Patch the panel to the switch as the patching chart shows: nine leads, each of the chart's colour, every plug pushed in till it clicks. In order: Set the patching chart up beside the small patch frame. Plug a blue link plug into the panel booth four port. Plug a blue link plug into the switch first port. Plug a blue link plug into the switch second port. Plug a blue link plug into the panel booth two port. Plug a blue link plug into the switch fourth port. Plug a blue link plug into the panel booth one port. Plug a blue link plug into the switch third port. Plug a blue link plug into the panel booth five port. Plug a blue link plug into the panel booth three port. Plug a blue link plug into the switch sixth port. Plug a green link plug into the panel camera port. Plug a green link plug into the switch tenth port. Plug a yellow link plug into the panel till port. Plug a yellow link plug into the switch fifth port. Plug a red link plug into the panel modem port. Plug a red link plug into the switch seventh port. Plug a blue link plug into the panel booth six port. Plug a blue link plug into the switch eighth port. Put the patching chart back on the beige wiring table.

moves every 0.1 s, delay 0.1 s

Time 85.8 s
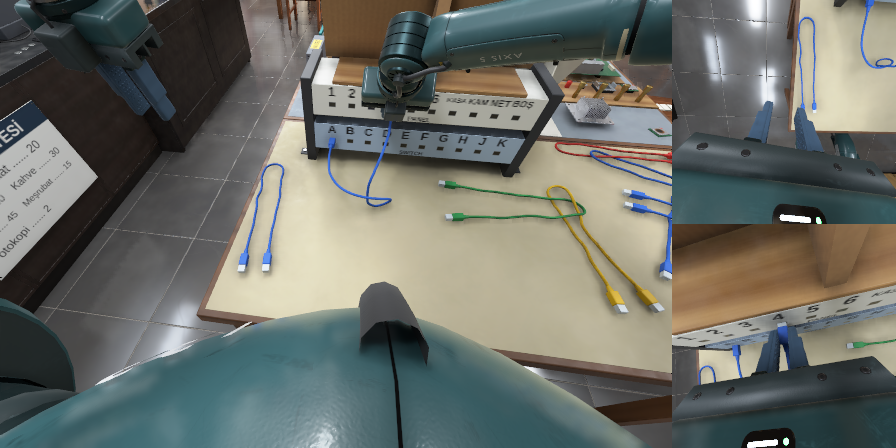C552 R526579383509577563599501486013e576513302 L441553340506598517595500468031e381509284 E508552

R502500512
R502499509
hold
hold
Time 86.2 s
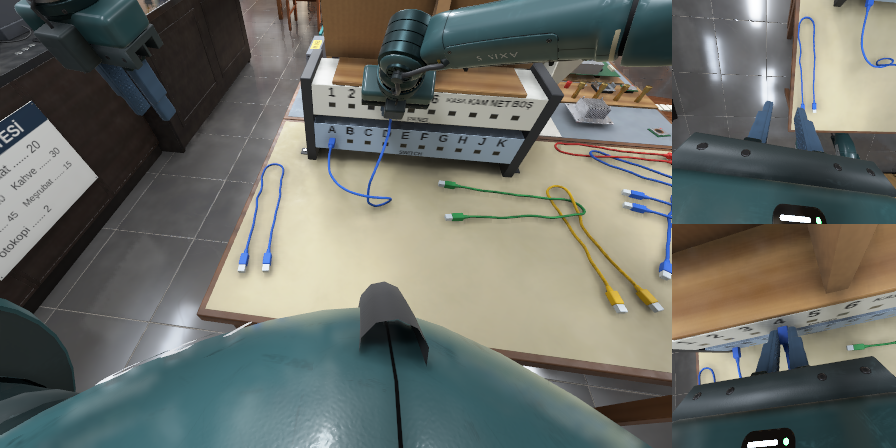C552 R526579384509578562599500486013e575513302 L441553340506598517595500468031e381509284 E508552

R501500505
R501500501
R500500499
hold
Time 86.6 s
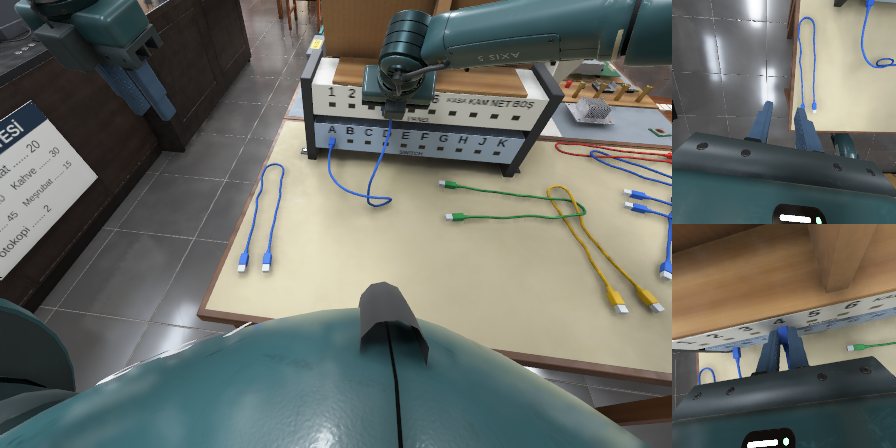C553 R527579384509577563599501486013e576513302 L441553340506598517595500468031e381509283 E508552

hold
R500499501
hold
hold
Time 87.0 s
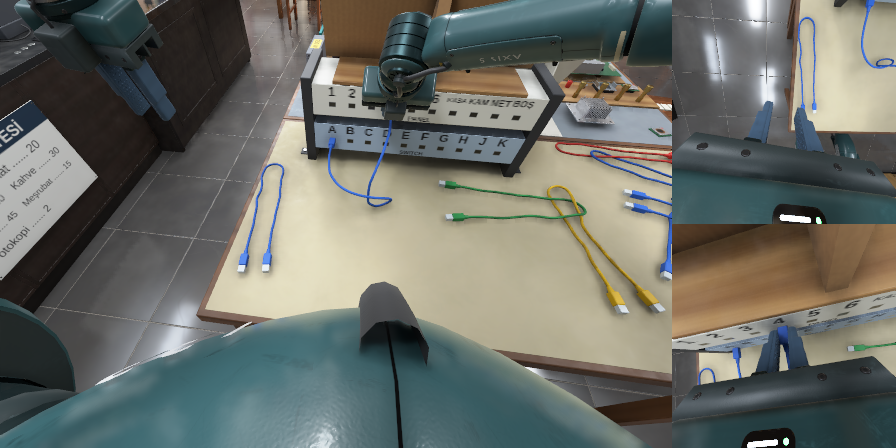C553 R527579384509577564599501486013e576513301 L441553340506598517595500468031e381509283 E508552

R500499501500500500510
R500499501500500500506
R500500500
hold
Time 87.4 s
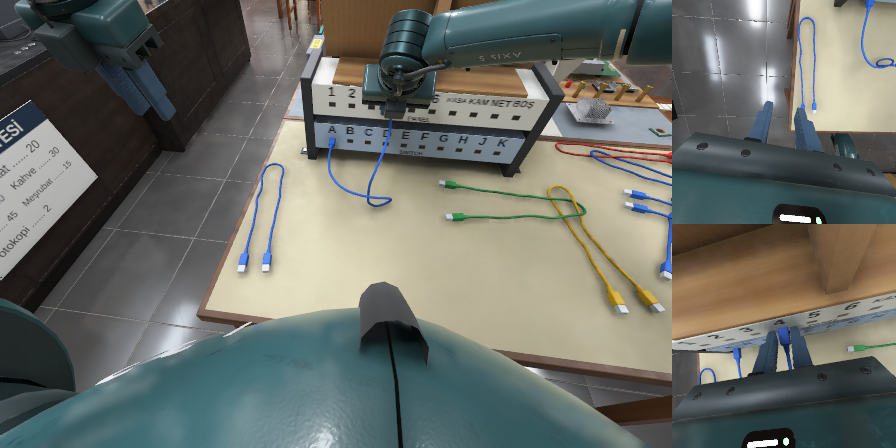C553 R527579384509577564599501486019e576513301 L441553340506598517595500468031e381509283 E508552

R500499498501500500504
R499491493e501489496
R498482486
R497476479
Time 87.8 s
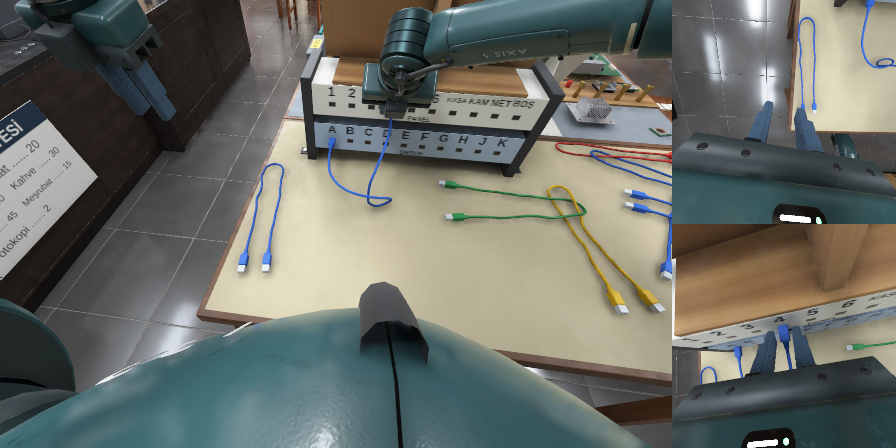C553 R526576382509576564599501486023e576511301 L441553340506598517595500468031e381509283 E508552

R496476476
R497481481
R498489488
R499495495
